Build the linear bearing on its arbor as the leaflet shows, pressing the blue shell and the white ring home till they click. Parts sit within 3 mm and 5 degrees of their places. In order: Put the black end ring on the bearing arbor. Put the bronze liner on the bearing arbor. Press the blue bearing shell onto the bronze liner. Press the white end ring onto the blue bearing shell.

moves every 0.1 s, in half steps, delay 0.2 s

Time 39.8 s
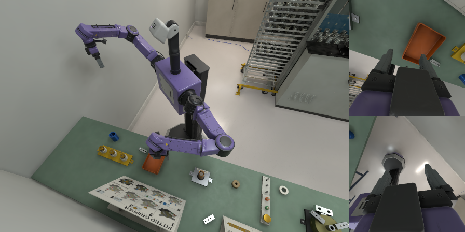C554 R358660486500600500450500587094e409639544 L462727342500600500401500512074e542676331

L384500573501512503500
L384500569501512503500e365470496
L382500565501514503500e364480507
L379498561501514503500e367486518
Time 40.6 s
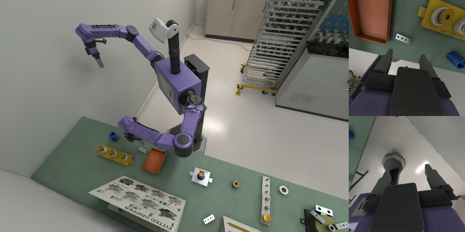C554 R358660486500600500450500587094e409639544 L420727367501600500404501528074e493666333

L373498549498510504500e386506570
L374498547498510504500e390514579
L374500547499510502500e398516590
L377502544500510504500e406520596
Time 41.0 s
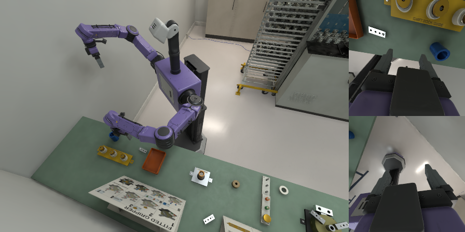C554 R358660486500600500450500587094e409639544 L398727377501600500406501535074e471667345

L396504536e422522592
L422508526
L455506512
hold
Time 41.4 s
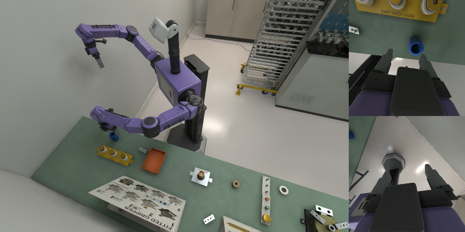C554 R358660486500600500450500587094e409639544 L377727385501600500408501539074e456670363

L496498495499500502500
hold
hold
L497514496
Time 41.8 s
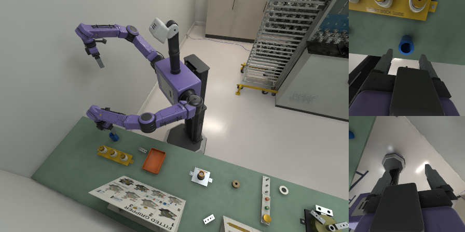C554 R358660486500600500450500587094e409639544 L373728387500600500408500539074e454671365

L499532493
L501554489
L501566489
L500568491e502536496
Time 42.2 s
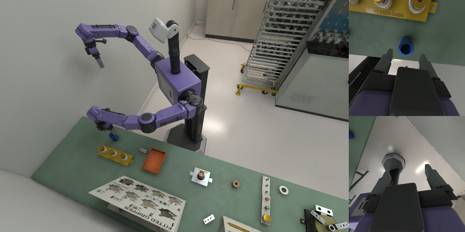C554 R358660486500600500450500587094e409639544 L373731386500600500408500540074e454673365

L499562497e498534499
L500548500e499528502
L500532500
L500516500
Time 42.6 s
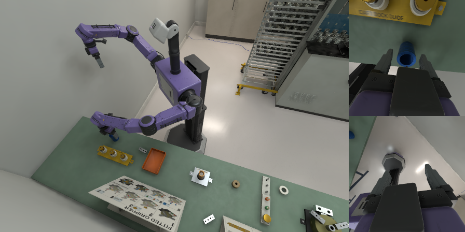C554 R358660486500600500450500587094e409639544 L373743385500600500408500539074e454679365

hold
hold
L500500500500500500460
L500498500500500500460
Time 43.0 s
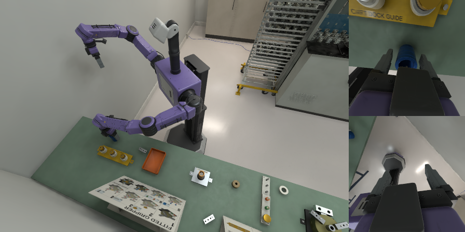C554 R358660486500600500450500587094e409639544 L373746385500600500408500540074e454680365

L500498500500500500460
L500500500500500500490
L500500500500500500490
L500500500500500500490
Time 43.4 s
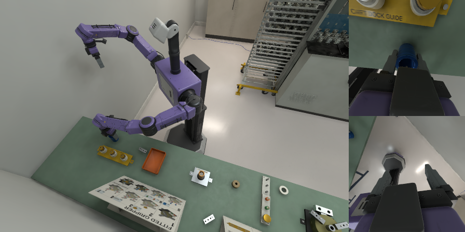C554 R358660486500600500450500587094e409639544 L373746385500600500408500540050e454680365

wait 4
L500476500
L503450499
L505412498
L514390496e514448483
L536382492e529440464
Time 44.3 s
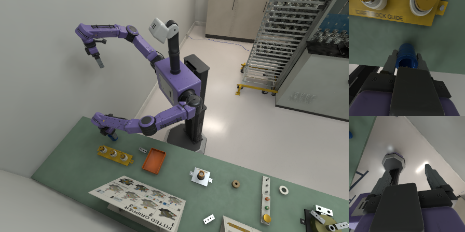C554 R358660486500600500450500587094e409639544 L373739385500600500408500540050e455676364

L561394485e548446442
L592428478
L614462471
L628486468e599478411
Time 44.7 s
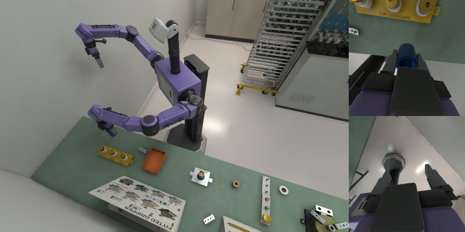C554 R358660486500600500450500587094e409639544 L382720382499600500408499540050e462666355

L630496467e604490418
L629498464e608494429
L626500458e612498438
L622500448e617506446
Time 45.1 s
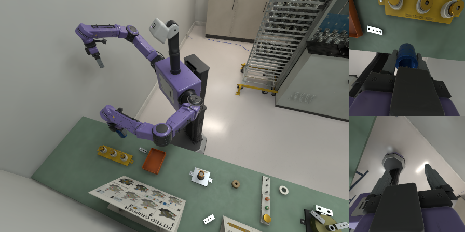C554 R358660486500600500450500587094e409639544 L405719376499600500408499540050e481663339

L617500437e621512455
L606500424e621518464
L591500413e612522475
L566498418
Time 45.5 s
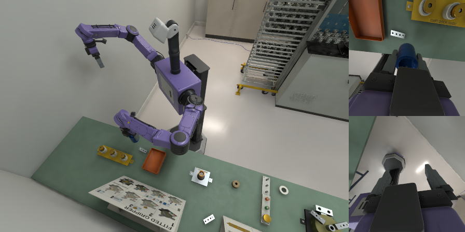C554 R358660486500600500450500587094e409639544 L426719365499600500408499540050e503665330

L543498430
L521500457
hold
L502500496
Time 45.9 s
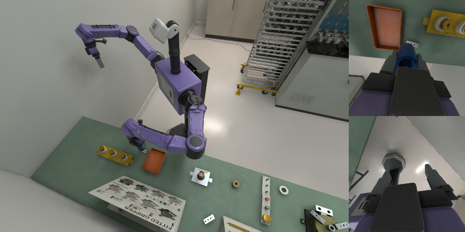C554 R358659486500600500450500587094e409639544 L436719352500600500408500540050e516667328

hold
hold
B500500501
B501500507
B504500519
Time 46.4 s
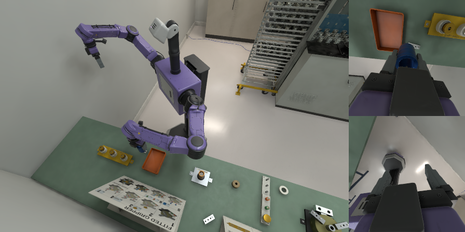C554 R358660486500600500450500587094e409639544 L436719352500600500408500539050e516667328

L501498498 B507500535
R498500495 B510500548
R499500493 L503502495 B511501559
R501500494 B513501568
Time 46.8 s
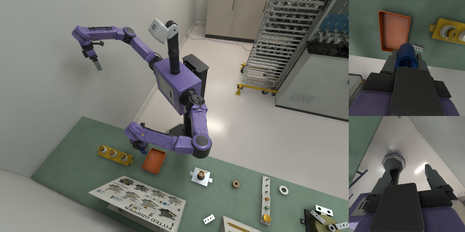C554 R354660473500600499443500582094e400639534 L443719345500600500405500531050e526667328

B514501574
R503498499 B515501577
B515501578
B515501576
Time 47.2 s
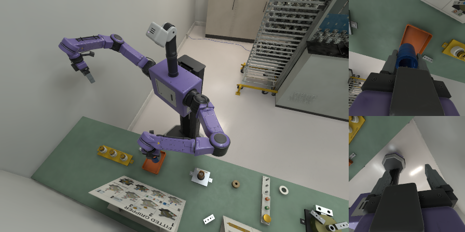C554 R351660438500600500427500568094e382639508 L464719332500600500401500511050e548667332

B514501570
B512501562
B510501551
B508500539
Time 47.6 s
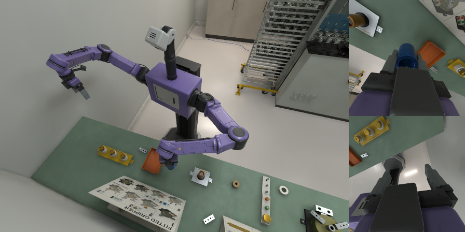C554 R354660404500600500415500552094e371639479 L487719323500600500400500491050e569667341

L498496504 B505500525
R497500505 B502500511
L496496503
hold
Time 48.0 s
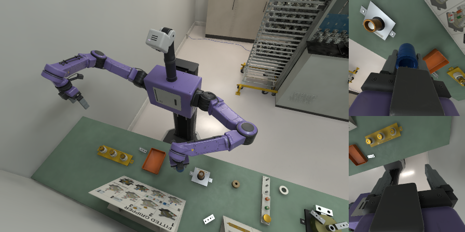C554 R358660391500600500411500545094e368639467 L496719321500600500401500483050e576667345

hold
R500500500
L501500498
hold
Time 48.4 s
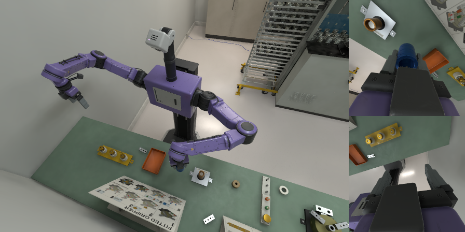C554 R357660392500600500411500545094e368639468 L495719322500600500401500483050e576667345

hold
hold
L520498497
L543498492
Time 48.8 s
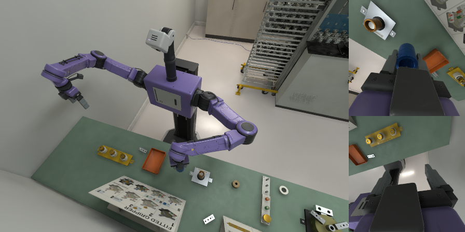C554 R357660392500600500411500545094e368639468 L496719322500600500401500483050e576667345

L577500485
L599500482
L615500479
L612502479
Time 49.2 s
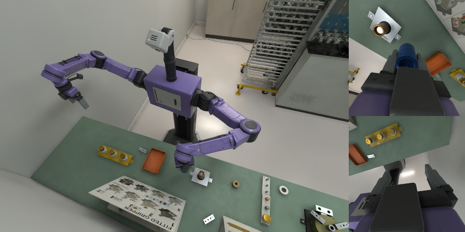C554 R357660392500600500411500545094e368639468 L507719319500600500401499483050e585670351

L594506483
L569508486
L539506492
hold
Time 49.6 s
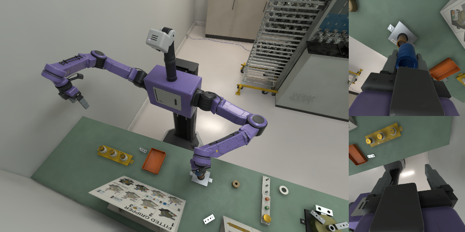C554 R357660392500600500411500545094e368639468 L525720316499600500401499483050e595674361

hold
L500498500
hold
L502500501
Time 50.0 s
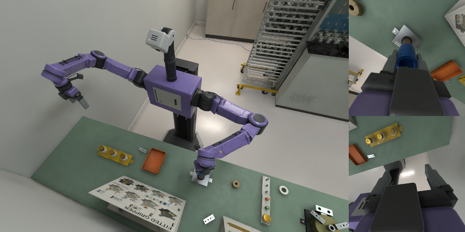C554 R357660392500600500411500545094e368639468 L527720315500600500401500483050e596675362

L501514503
L500530504
L499534506
L500530504
L499534502
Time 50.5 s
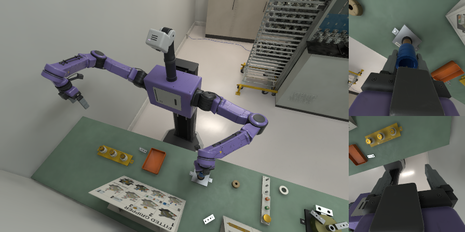C554 R357660392500600500411500545094e368639468 L527724315500600500401500483050e596676362

L500544500
L500558500
L500560500
L500552500
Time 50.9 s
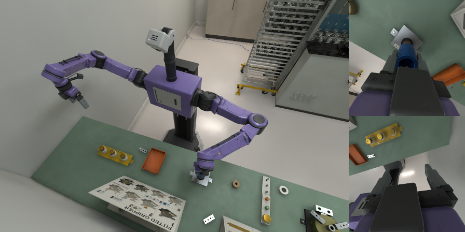C554 R357660392500600500411500545094e368639468 L527731316500600500401500483050e596677362

L500536500
L499524502
L499518502
L500518500
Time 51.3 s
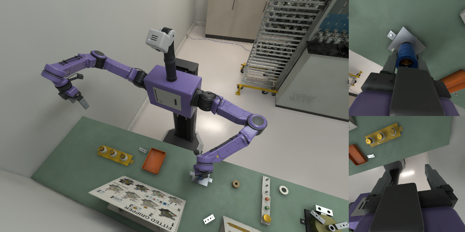C554 R357660392500600500411500545094e368639468 L527740316500600500401500483050e596677362

L500522500
L500524500
hold
hold
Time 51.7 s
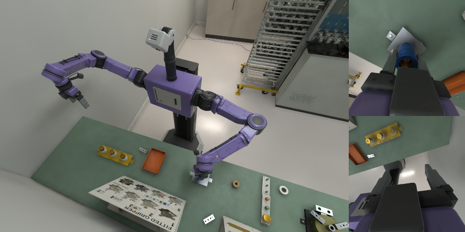C554 R357659393500600499411500545094e368639468 L527741316500600499401500483050e596677362

hold
L500512500
L502504501502500501516
L502502501
hold
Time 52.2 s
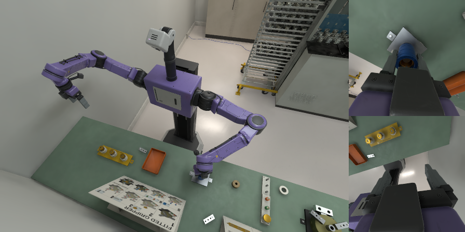C554 R357660392500600500411500545094e368639468 L527741316500600499401500483055e596678362

hold
L499494502
L500476500
L502452496
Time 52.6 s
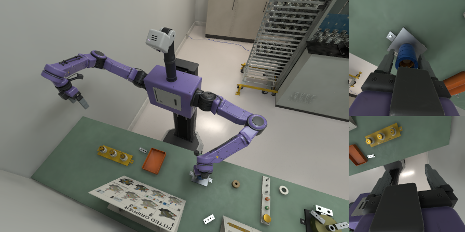C554 R357659392500600500411500545094e368639468 L527741316500600500401500483066e596678362

L517428489500496500500
L537418479500492500500
L570438461500484500500
L594468445501478498500
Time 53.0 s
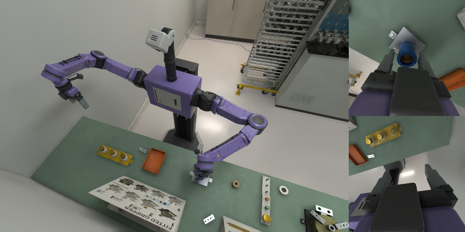C554 R357660392500600500411500545094e368639468 L528732315500600500402500482066e598677364

L612492434503474499500
L616500431501472498504
L619502433500472500500
L621500439498470499500
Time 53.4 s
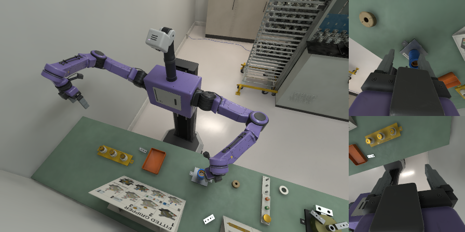C554 R357660392500600500411500545094e368639468 L545726305499600500405500469066e600678368

L625500448498470499500
L627500456499468497500
L629502464499468497500
L632502472499468497500
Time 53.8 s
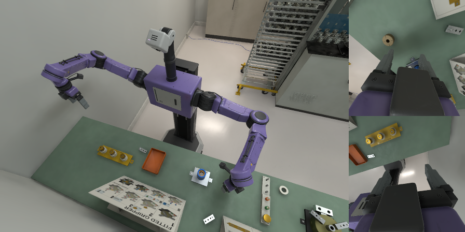C554 R357660392500600500411500545094e368639468 L567726294499600500412499452070e601679370

L634500485498468499500
L635500495498468499500
L636500506498468499500
L635500513501468498500e508498511
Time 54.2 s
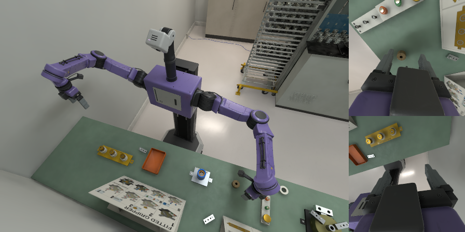C554 R357660392500600500411500545094e368639468 L590726289499600500424500435070e602680372

L634500519501470498500
L633502523501470498500
L634504526499470497500
L630510526499472497500
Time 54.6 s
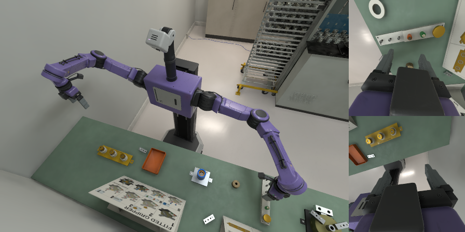C554 R357660392500600500411500545094e368639468 L615726291499600501438500422070e603680373

L615536523499474497500
L595564518499478497500
L562578511499484497500
L534570505499490497500
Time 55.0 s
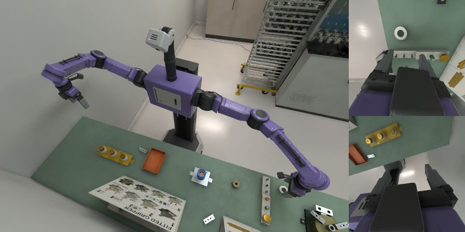C554 R357660392500600500411500545094e368639468 L637730295499600500453500412070e602679370

L512544502
hold
hold
hold
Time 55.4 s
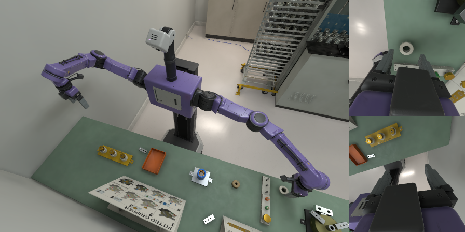C554 R357660392500600500411500545094e368639468 L643741296499600500458500409070e600679368

hold
L501514498
L501530498
L502542501
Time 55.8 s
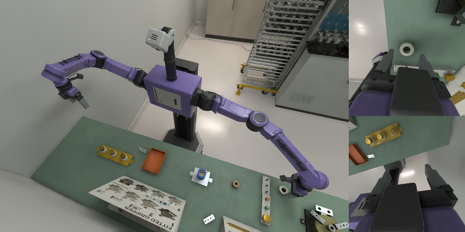C554 R357660392500600500411500545094e368639468 L643741296500600500458500409070e600679368

L500544500
L500538500
L500528500
L500514500
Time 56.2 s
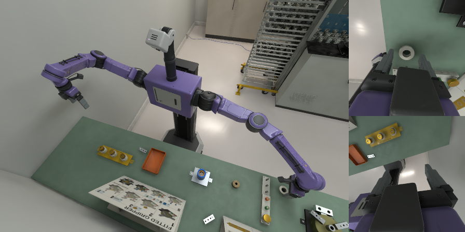C554 R357660392500600500411500545094e368639468 L643749296500600500458500409070e599680366

L500506500
hold
L502500501500500500460
L500498500500500500460
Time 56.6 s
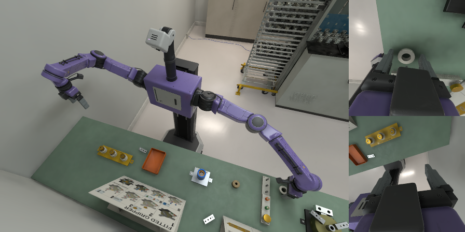C554 R357660392500600500411500545094e368639468 L643751296500600500458500409070e599680366

L500498500500500500460
L500500500500500500490
L500500500500500500490
L500500500500500500490
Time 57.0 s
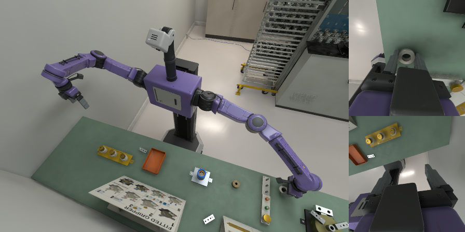C554 R357660392500600500411500545094e368639468 L643751296500600500458500409045e599680366

hold
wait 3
L499478502
L497452501
L495416502500504500500
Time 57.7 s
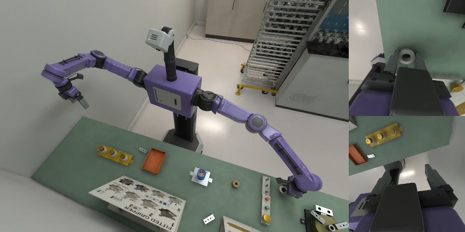C554 R357660392500600500411500545094e368639468 L643751296500600500458500409045e599680366

L487396502500506500500
L466388504500510500500
L442398509502510501500
L414428514503512499500
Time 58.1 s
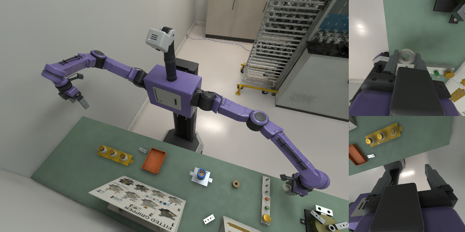C554 R357660392500600500411500545094e368639468 L641734297500600499455499411045e602680371

L392460518503512499500
L377484521502514501500
L371496523502514501500
L369500522501514503500
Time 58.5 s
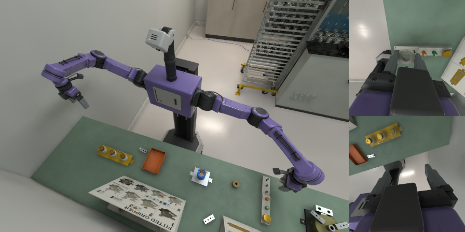C554 R357660392500600500411500545094e368639468 L623724300501600499449500414045e606684381

L369502522501514503500
L369500522503516504500
L369500522503516504500
L369500522502516501500
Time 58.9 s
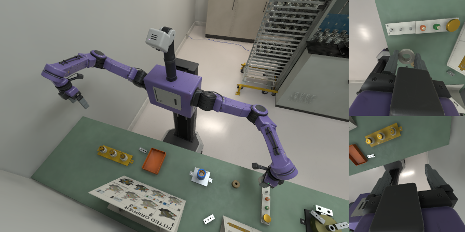C554 R357660392500600500411500545094e368639468 L600724304501600499441500419045e608686386

L370500520502514501500
L369502522502514501500
L368502521501514503500
L368502521501516503500
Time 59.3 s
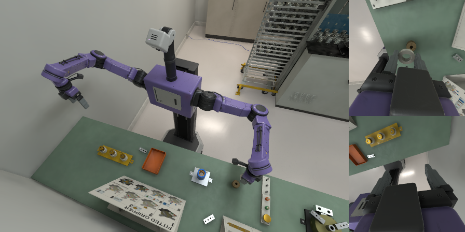C554 R357660392500600500411500545094e368639468 L577724307501600500434500425045e607684384

L369500522501514503500
L369500522502514501500
L371500523502512501500
L372502521502512501500
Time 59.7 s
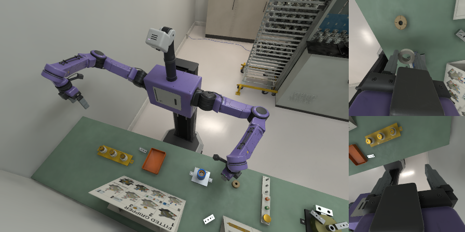C554 R357660392500600500411500545094e368639468 L554724311501600499428500431045e605681377

L377504521501512503500
L396508518
L423510515
L457510508
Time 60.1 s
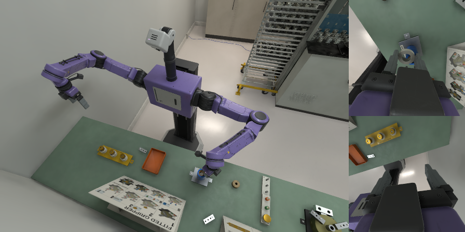C554 R357660392500600500411500545094e368639468 L532724315501600500423500436045e599676365

hold
hold
hold
L499500502
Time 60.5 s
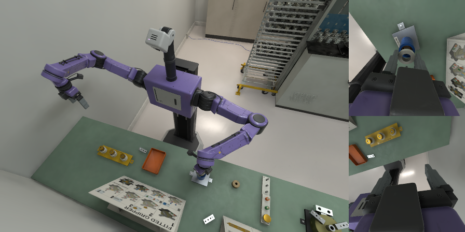C554 R357660392500600500411500545094e368639468 L527726316500600500423500436045e596675363

hold
L502510496
L506520494
L506526494
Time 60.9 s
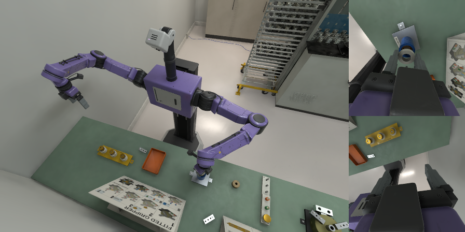C554 R357660392500600500411500545094e368639468 L526726316500600500423500436045e596675363

L502524496
L500520500
L500518500
L500518500
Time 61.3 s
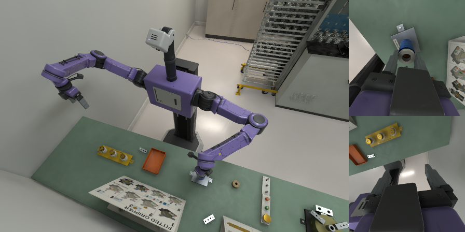C554 R357660392500600500411500545094e368639468 L527730315500600500423500436045e596676363

L500522500
L500524500
hold
hold
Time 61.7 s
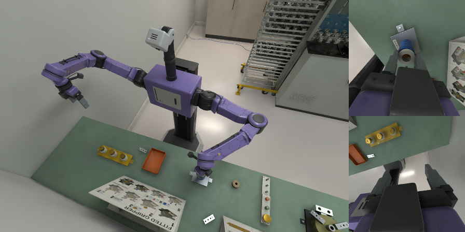C554 R357660392500600500411500545094e368639468 L527731315500600499423499437045e596676363

hold
L500508500
L500502500502500501517
hold
L500500500
